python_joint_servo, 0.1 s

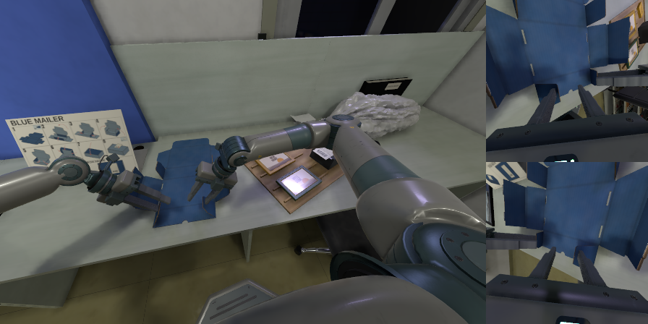R joints 75 36 -89 126 -112 57 -78, 487 16 84, 10 55 -83, -15 -81 -56, 56. L joints 82 54 -95 114 106 -56 41, 510 149 86, -10 -55 -83, -15 -81 56, 56. Torso joints 635. Base. Head -20 46. Camera 131 -27 612, 65 -24 -72, -34 -94 0
right.servo_j([1.304, 0.628, -1.556, 2.195, -1.947, 0.992, -1.361])
right.gripper.move(0.056)
left.servo_j([1.431, 0.942, -1.666, 1.997, 1.848, -0.976, 0.719])
left.gripper.move(0.056)
torso.move(0.635)
base.move(0.000, 0.000, 0.000)
head.move(-0.351, 0.800)

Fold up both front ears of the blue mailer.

right.servo_j([1.240, 0.615, -1.578, 2.159, -2.018, 0.957, -1.375])
left.servo_j([1.371, 0.923, -1.680, 1.973, 1.806, -0.928, 0.702])
